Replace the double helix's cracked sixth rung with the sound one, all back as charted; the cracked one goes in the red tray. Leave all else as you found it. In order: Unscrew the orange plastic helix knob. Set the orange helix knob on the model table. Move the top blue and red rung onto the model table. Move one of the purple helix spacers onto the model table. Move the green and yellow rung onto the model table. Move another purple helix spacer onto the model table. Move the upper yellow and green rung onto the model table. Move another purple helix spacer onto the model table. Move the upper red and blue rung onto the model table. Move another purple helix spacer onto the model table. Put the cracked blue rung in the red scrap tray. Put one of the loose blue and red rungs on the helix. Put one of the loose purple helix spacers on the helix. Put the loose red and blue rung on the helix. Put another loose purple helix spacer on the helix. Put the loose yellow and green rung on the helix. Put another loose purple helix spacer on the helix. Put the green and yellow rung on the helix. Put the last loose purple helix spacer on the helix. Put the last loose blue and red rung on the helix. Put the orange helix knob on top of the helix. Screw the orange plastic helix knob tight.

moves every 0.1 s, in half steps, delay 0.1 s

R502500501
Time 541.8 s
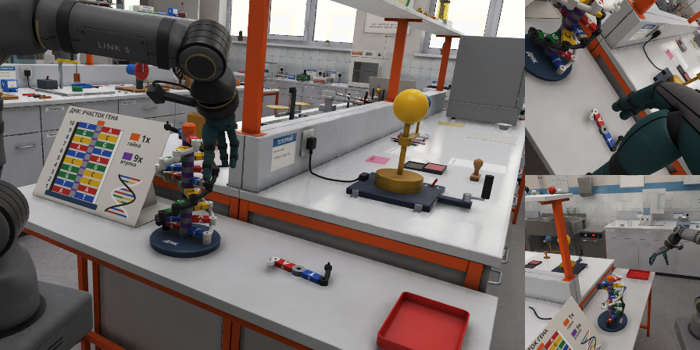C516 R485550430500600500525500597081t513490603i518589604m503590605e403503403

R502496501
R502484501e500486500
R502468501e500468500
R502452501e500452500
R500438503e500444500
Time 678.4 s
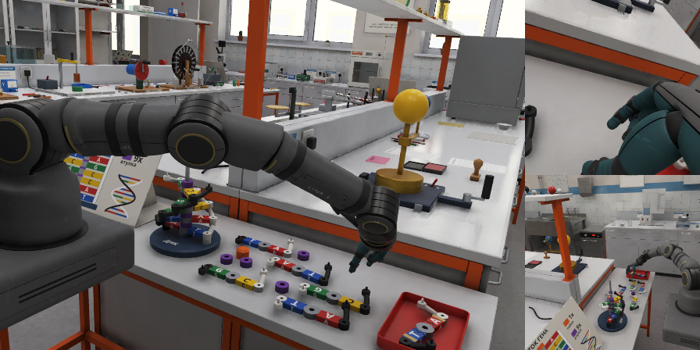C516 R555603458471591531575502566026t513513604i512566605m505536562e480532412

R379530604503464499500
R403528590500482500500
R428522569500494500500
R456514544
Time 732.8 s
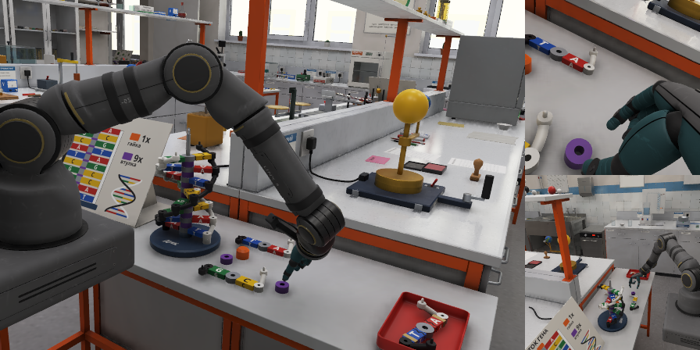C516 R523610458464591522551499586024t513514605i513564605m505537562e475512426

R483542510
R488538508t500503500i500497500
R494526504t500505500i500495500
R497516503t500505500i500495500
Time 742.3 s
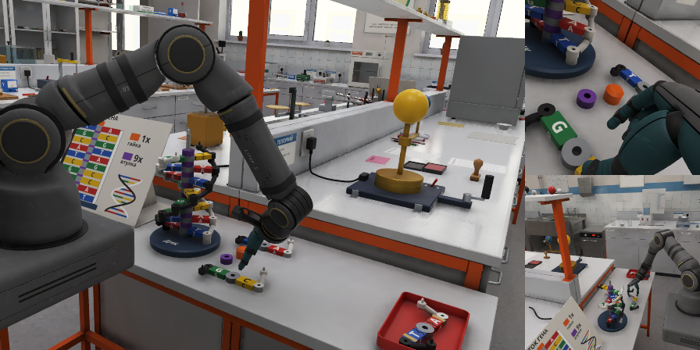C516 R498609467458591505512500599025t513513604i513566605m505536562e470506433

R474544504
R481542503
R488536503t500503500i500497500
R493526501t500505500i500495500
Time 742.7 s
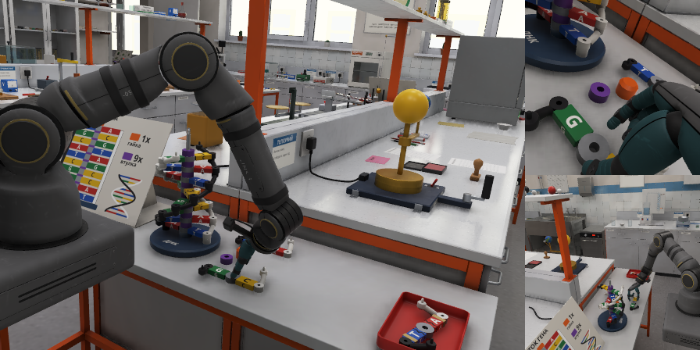C516 R494616467458591505512500599025t513513604i513566605m505536562e471509433

R497516501t500505500i500495500
Rt500505500i500495500
Rt500504500i500495500
Rt500504500i500495500
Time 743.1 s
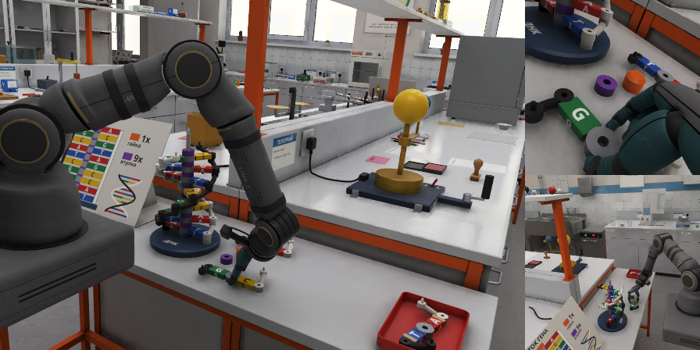C516 R493619468458591505512500599018t513518605i513561605m505536562e473511433

R500498500t500504500i500495500
R500478500t500503499i501496499
R500452500t500507498i501492498m500500498
R501412503500498500500t500508498i501491498m500500497
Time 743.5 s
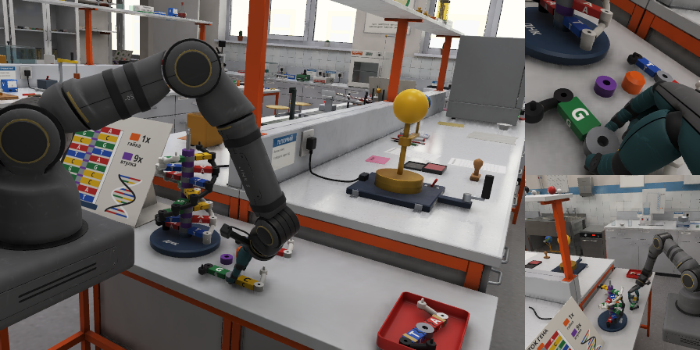C516 R493618468458591505512500599016t513519605i513558606m505536562e472510433

R508378506t500505499i500495499
R528356517500494500500t501506499i501494499m500500497
R550350531499490502500t501507498i501493498m500500497
R575356544499486502500t501509498i501492498
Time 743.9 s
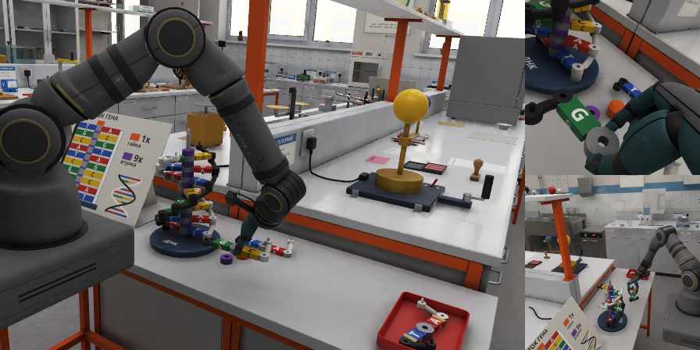C516 R496599469459591504511500599015t513519604i513558605m505536559e466500433

R592362554501486503500t501510498i501490497m500500497
R604366553500498500500t501511498
R606366547500518500500t501512498i501489497m500500497
R603366535500550500500
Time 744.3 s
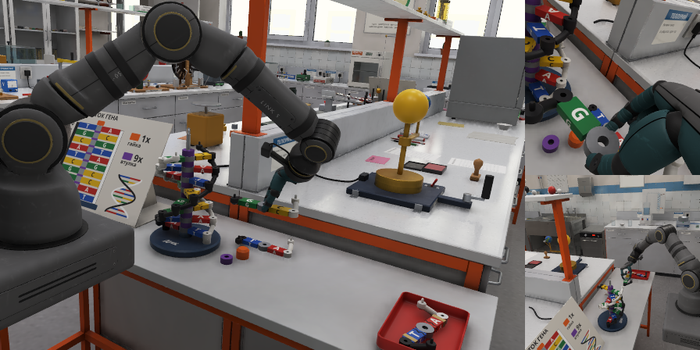C516 R510578477458591502506501600014t513520604i513557605m505536556e464498434

R598366520500578500500e473468497
R589372507502600501500m500501499e448444494
R580380498503614499500
R565386496503620499500
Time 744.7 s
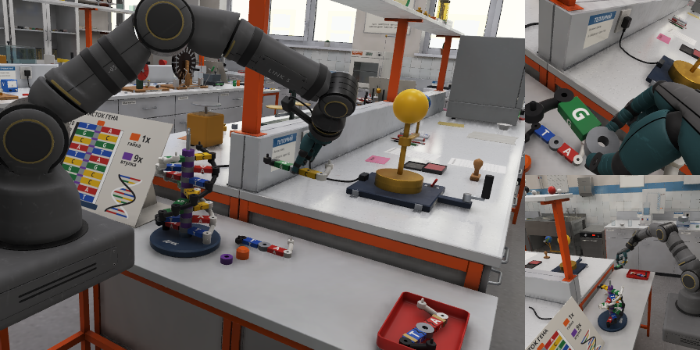C516 R525557481462591518545501589014t513520605i513557605m505537554e461495434

R549392498501622498500
R517400505501618498500
R481412518501608498500
R433436534501586498500
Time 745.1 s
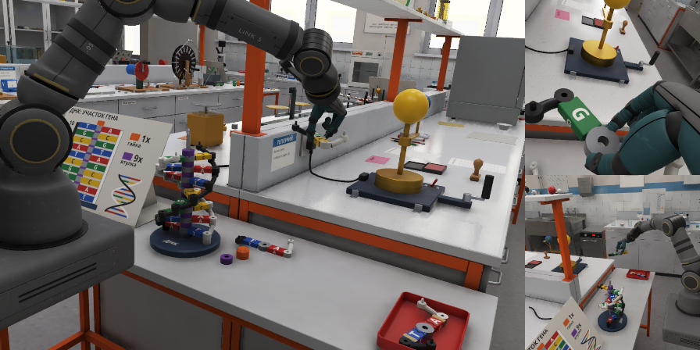C516 R532541481480591537590502544015t513520605i513557605m505537553e447483434

R390460545502562496500
R360486554
R342504559
R335518560500502500500
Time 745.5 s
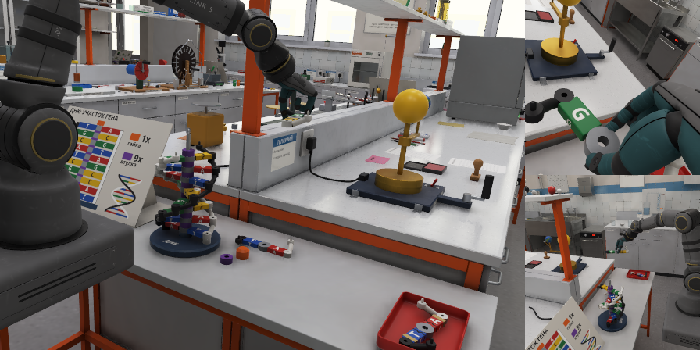C516 R517534488495591542599500512015t513520605i513557605m505537553e428475429

R331522561500496500500
R331524561500494500500
R332522559500494500500
R340522556500494500500
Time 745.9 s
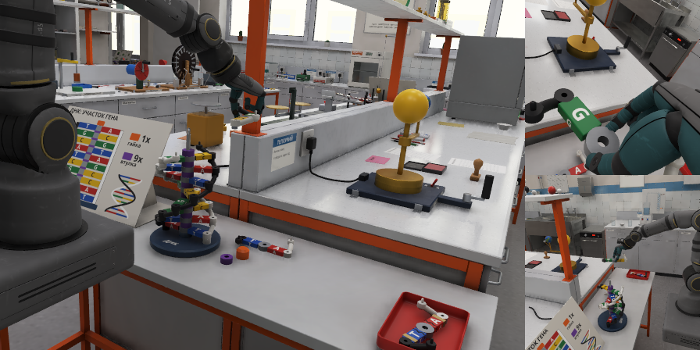C516 R490538497495591542599500513015t513520605i513557605m505537553e418473417

R350520552
R377518541499496502500
R407512531
R444508519
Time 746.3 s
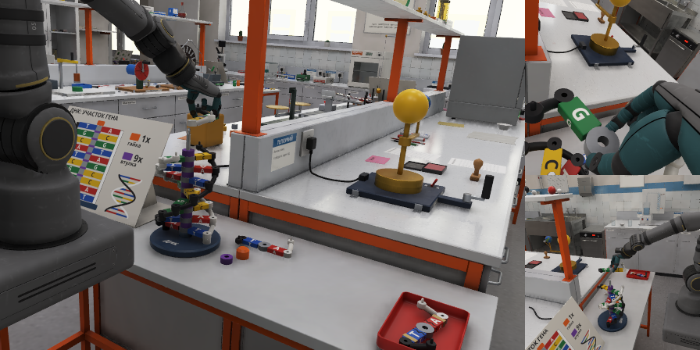C516 R467541505494591542599500515015t513520605i513557605m505537553e414473412

Rt501510498i502491498m500501499
Rt500506499i501495499
Rt500505499i500496499m500500501
Ri500496499
